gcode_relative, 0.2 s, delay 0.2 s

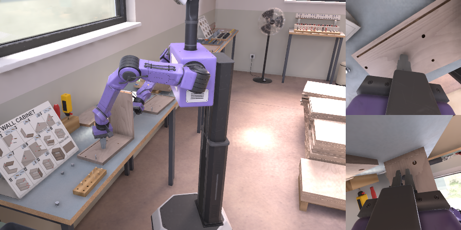R 372 -159 873, 51 69 -51, -74 66 14, 13. L 508 47 832, 6 -16 -98, -96 -29 -1, 0. Base. Camera 372 1486 1663, -15 -90 -42, -99 16 1

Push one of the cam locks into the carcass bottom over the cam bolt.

T1 G91 G1 X-2.1 Y2.7 Z-6.6 A-0.4 B-0.8 C0.9 S0.3
